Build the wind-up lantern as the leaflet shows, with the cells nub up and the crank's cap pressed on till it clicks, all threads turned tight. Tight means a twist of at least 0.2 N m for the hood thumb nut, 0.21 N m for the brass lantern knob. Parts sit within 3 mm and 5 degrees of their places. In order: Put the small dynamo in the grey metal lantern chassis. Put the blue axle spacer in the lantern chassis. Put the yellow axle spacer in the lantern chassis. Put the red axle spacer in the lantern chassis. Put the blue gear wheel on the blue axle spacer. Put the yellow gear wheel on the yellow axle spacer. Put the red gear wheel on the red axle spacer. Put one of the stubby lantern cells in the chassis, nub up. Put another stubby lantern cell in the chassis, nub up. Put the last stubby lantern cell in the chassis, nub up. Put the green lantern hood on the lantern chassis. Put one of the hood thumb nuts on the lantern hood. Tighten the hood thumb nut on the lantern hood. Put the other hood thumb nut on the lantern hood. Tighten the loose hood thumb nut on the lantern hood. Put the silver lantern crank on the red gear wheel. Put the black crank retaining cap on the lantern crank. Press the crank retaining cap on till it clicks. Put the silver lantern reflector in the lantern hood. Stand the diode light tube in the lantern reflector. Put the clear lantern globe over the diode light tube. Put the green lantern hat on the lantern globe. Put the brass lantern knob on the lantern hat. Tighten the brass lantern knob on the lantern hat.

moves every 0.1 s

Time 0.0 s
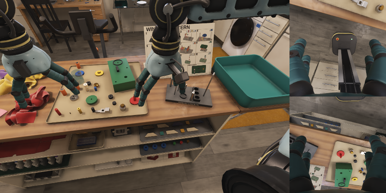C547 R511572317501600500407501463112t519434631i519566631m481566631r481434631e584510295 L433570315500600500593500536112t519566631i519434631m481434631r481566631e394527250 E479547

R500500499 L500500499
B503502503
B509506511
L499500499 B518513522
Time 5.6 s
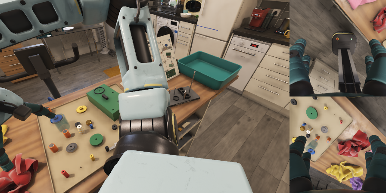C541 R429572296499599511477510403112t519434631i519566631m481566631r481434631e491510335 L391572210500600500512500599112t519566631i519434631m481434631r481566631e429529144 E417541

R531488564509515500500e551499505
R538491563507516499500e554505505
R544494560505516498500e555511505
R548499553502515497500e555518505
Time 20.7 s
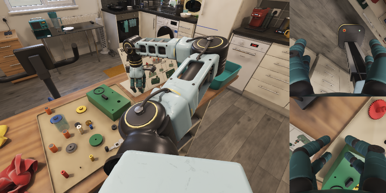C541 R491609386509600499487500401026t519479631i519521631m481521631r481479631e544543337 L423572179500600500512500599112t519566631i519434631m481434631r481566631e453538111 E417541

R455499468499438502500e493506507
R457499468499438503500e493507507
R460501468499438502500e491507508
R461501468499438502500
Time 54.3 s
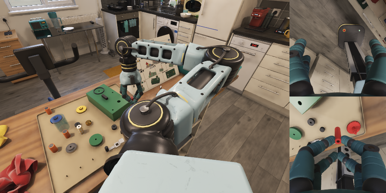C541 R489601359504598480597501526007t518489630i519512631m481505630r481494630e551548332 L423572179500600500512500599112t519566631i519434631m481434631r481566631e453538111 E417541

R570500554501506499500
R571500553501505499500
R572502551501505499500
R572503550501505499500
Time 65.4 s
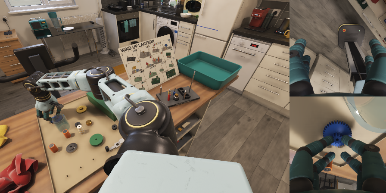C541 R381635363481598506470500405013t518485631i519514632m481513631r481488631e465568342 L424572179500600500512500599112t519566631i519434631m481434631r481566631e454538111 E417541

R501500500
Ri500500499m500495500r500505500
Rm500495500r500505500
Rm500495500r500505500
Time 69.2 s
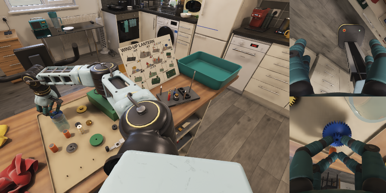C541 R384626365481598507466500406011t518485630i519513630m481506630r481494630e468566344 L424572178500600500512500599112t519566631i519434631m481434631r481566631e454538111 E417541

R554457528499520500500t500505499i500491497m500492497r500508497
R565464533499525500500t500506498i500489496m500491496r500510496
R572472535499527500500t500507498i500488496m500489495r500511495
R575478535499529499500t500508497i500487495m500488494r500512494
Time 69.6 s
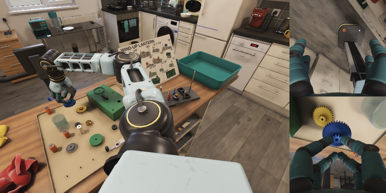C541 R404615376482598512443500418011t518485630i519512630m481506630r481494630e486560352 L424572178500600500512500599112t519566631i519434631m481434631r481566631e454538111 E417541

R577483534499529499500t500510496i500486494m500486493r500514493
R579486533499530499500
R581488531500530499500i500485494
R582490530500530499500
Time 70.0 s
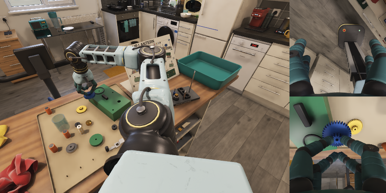C541 R429610386487598517419499441010t518486630i519512631m481506630r481495630e506556354 L423572178500600500512500599112t519566631i519434631m481434631r481566631e453538111 E417541

R582491528499529499500e557490491
R582493527499529499500
R583495526499530499500
R583496524499530499500
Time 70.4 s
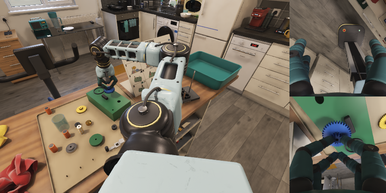C541 R454608395493598519405499469010t518486630i519512631m481506630r481495630e524552350 L423572178500600500512500599112t519566631i519434631m481434631r481566631e453538111 E417541

R584497523500530499500
R584497521500530499500e543492477
R585498519500530499500e538493477
R584498518500530500500e536497476
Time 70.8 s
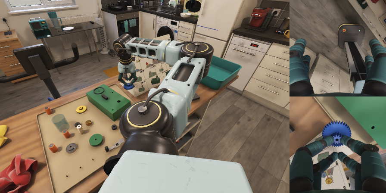C541 R481608402500598520400500502010t518486630i519512631m481506630r481495630e538549343 L423572179500600500512500599112t519566631i519434631m481434631r481566631e453538111 E417541

R585500516500530500500
R585500515500529500500
R585502513500529499500
R585502512500529499500t500508498i500486494m500488494r500512494e521499480
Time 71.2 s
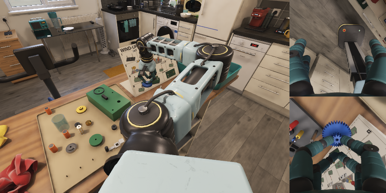C541 R508608407506598519406499534010t518486630i519512631m481506630r481495630e548548336 L423572179500600500512500599112t519566631i519434631m481434631r481566631e453538111 E417541

R585504510500530499500t500509497i500484493m500486493r500514493e518502482
R584506508500529500500e516505484
R580508505500528499500
R573510504500525499500i500485493
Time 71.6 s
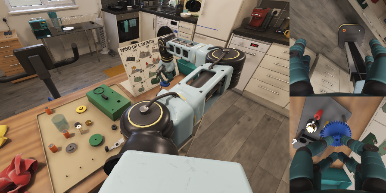C541 R534611410512598516421500562010t518486630i519512631m481506630r481495630e553549330 L423572179500600500512500599112t519566631i519434631m481434631r481566631e453538111 E417541

R558513502500520499500
R542514500500514499500
R524511499
hold
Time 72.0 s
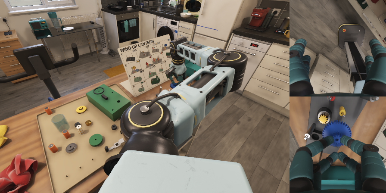C541 R547615410514598513431500573010t518486630i519512631m481506630r481495630e554550329 L423572179500600500512500599112t519566631i519434631m481434631r481566631e453538111 E417541

Rt500508497i500487494m500488494r500511494
Rt500504499i500492497m500493497r500507497
Rt500503499i500494497m500495498r500505498
hold
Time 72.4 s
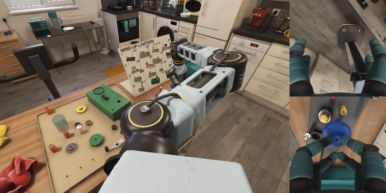C541 R548615410515598513432500573011t518485631i519512631m481506630r481494630e554550329 L423572179500600500512500599112t519566631i519434631m481434631r481566631e453538111 E417541

hold
hold
R499499499
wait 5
R500500500
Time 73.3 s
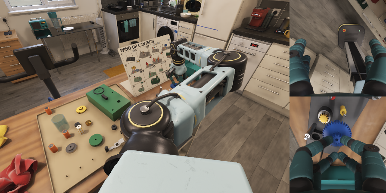C541 R548615410515598513432500573011t518485631i519512630m481506630r481494631e554550329 L423572179500600500512500599112t519566631i519434631m481434631r481566631e453538111 E417541

R500502500
R500504500
R500506499
R500506499
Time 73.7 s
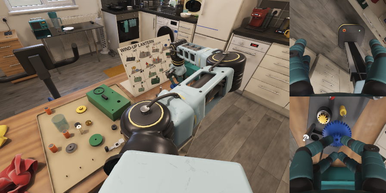C541 R548617410515598513432500573011t518485631i519512630m481506630r481494631e554550329 L423572179500600500512500599112t519566631i519434631m481434631r481566631e453538111 E417541

R500506499
R500506499
R500506499
R500506499
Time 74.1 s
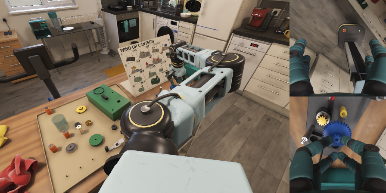C541 R548619410515598513432500573011t518485631i519512630m481506630r481494631e554551329 L423572179500600500512500599112t519566631i519434631m481434631r481566631e453538111 E417541

R500506499
R500506499e501508499
R500507499e500507501
R500507499
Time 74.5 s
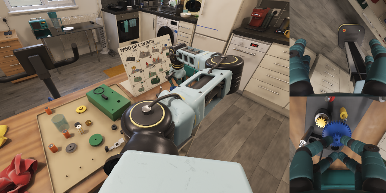C541 R548621410515598513432500573011t518485631i519512630m481506630r481494631e554553329 L423572179500600500512500599112t519566631i519434631m481434631r481566631e453538111 E417541

R500507499
R500506499
R500506499
R501506499
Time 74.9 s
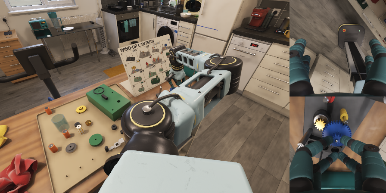C541 R548623410515598513432500573011t518485631i519512630m481506630r481494631e554554330 L423572179500600500512500599112t519566631i519434631m481434631r481566631e453538111 E417541

R501506499
R500506499
hold
hold
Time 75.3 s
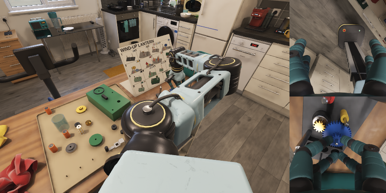C541 R548625410515598513432500573011t518485631i519512630m481506630r481494631e554554330 L423572179500600500512500599112t519566631i519434631m481434631r481566631e453538111 E417541

Rt500505498m500493497r500507497
Rt500506498i500492497m500492496r500508496
Rt500507497i500490496m500490495r500510495
Rt500508497i500488495m500489494r500511494
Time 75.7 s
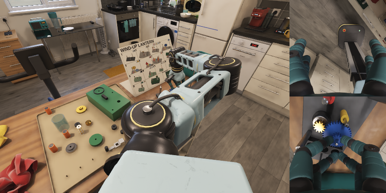C541 R548625410515598513432500573011t518485630i519512630m481506630r481494630e554554330 L423572179500600500512500599112t519566631i519434631m481434631r481566631e453538111 E417541

Rt500504499i500494498m500494498r500506498
Rt500499500i500501500m500501500r500499500
Rt500497500i500502500m500503500r500497500
Rt500496500i500504500m500504500r500496500
Rt500493500i500507500m500511500r500488500
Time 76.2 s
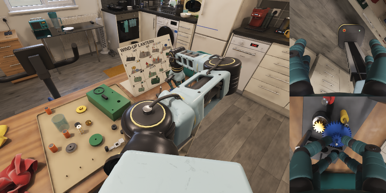C541 R548625410515598513432500573016t518482630i519514630m481509630r481491631e554554330 L423572179500600500512500599112t519566631i519434631m481434631r481566631e453538111 E417541

Rt500492501i500508501m500511501
Rt500493501i500509501
Rt500494501i500507501r500496500
R501493500t501493501i500509501m500505500r500495500
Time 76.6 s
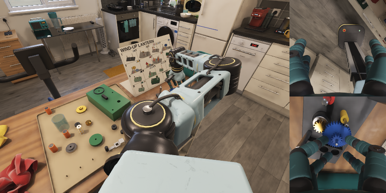C541 R548625410515598513432500573031t518475631i519522631m481519631r481481631e554554330 L423572179500600500512500599112t519566631i519434631m481434631r481566631e453538111 E417541

R501479500i500508501
R497468499500499500500t500501500i500502500
R489465497500496501500t500506500i500497500
R472469493499489501500
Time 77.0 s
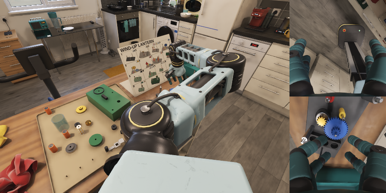C541 R546616410514598514430500572034t519475631i519525631m481523631r481477631e554551329 L423572179500600500512500599112t519566631i519434631m481434631r481566631e453538111 E417541

R452475490499481502500e500491499
R435480488498475502500i500498500e497495503
R424485486498470502500e493497508
R420489485497468502500e489498512
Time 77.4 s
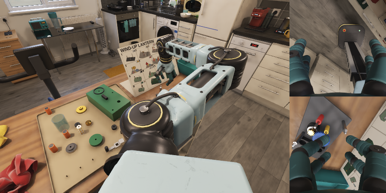C541 R526610407509598515414500551029t519477631i519523631m481523631r481477631e554548329 L423572179500600500512500599112t519566631i519434631m481434631r481566631e453538111 E417541

R418493484497467502500e484502518
R417495483496467501500e480504521
R416497483496467501500
R416498482496468501500
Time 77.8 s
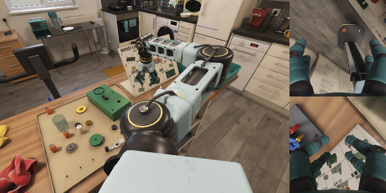C541 R503609403504599514402501521029t519477631i519523631m481523631r481477631e548549335 L423572179500600500512500599112t519566631i519434631m481434631r481566631e453538111 E417541

R417500482496468501500
R417501481497468501500e461507528
R418502481497468501500e456509528
R418503481497468500500e452510526
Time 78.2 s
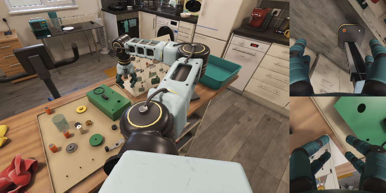C541 R476609397499600510401501486029t519477631i519522631m481523631r481477631e536550344 L423572179500600500512500599112t519566631i519434631m481434631r481566631e453538111 E417541

R419504480497468500500e448510524
R419506480497468500500e441511522
R419507479497468499500
R419510479498468499500
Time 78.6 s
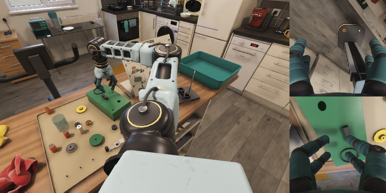C541 R450611391498600505412500452029t519477631i519522631m481523631r481477631e518554352 L423572179500600500512500599112t519566631i519434631m481434631r481566631e453538111 E417541

R420513478498468499500
R421518478498469499500
R423523478498469499500
R430529480499472499500
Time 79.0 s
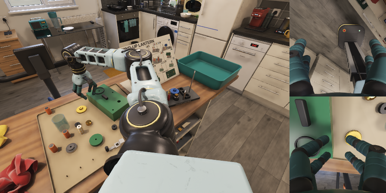C541 R424616385499600501434500425029t519477631i519522631m481523631r481477631e495558354 L423572178500600500512500599112t519566631i519434631m481434631r481566631e453538111 E417541

R442534483500477499500
R459535488500483499500
R476532493501490500500
R489524497
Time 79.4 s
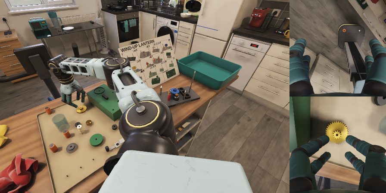C541 R408628381501600499453500412029t519477631i519522631m481523631r481477631e478564349 L424572178500600500512500599112t519566631i519434631m481434631r481566631e454538111 E417541

R497513499501498501500
hold
hold
hold
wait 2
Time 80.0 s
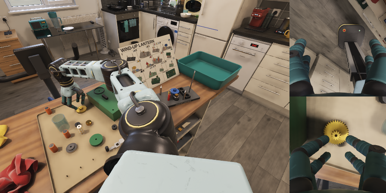C541 R407631381500600500454500411029t519477631i519522631m481523631r481477631e476565348 L424572178500600500512500599112t519566631i519434631m481434631r481566631e454538111 E417541

hold
R502499500
hold
R502499499
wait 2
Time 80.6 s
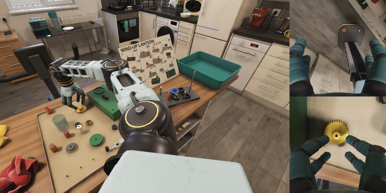C541 R407631381500600500454500411029t519477631i519522631m481523631r481477631e476565348 L424572178500600500512500599112t519566631i519434631m481434631r481566631e454538111 E417541

hold
R501508500
R502516501t500506500i500495500m500495500r500504500
R502516501
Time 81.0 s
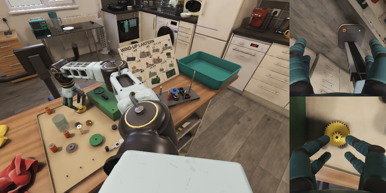C541 R408634381500600500454500411024t519480631i519520631m481521631r481479631e476566348 L424572178500600500512500599112t519566631i519434631m481434631r481566631e454538111 E417541

Rt500506500i500495500m500495500r500504500
R501503500t500506500i500495500m500495500r500504500
Rt500506500i500495500m500495500r500504500
Rt500506500i500495500m500495500r500504501
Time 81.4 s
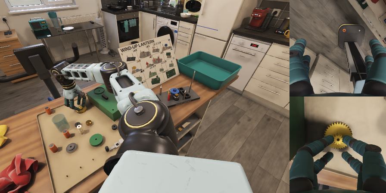C541 R408635381500600500454500411014t519486632i519516631m481515631r481484631e475567348 L424572178500600500512500599112t519566631i519434631m481434631r481566631e454538111 E417541

Rt500501500i500500499m500495500r500504501
Rt500500499i500500499m500495500r500505500
Rm500495500r500506500
Rm500495500r500506500
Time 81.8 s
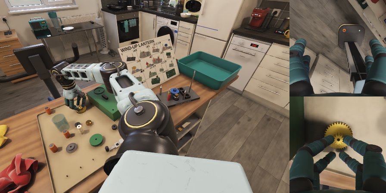C541 R408636381500600500454500411014t519486631i519517631m481509631r481489631e475567348 L424572178500600500512500599112t519566631i519434631m481434631r481566631e454538111 E417541

Rm500495500r500505500
R501499499m500496500r500506500
Rt500503499i500496499m500496498r500504498
Rt500507497i500489496m500491495r500509495
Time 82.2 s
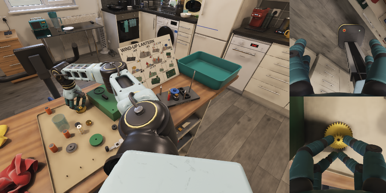C541 R408636381500600500454500411013t519487631i519516631m481506631r481493631e475567348 L424572178500600500512500599112t519566631i519434631m481434631r481566631e454538111 E417541

Rt500511496i500484494m500485492r500515492
Rt500510496i500484494m500486492r500514492
Rr500514492
Rm500486493
Rr500514493
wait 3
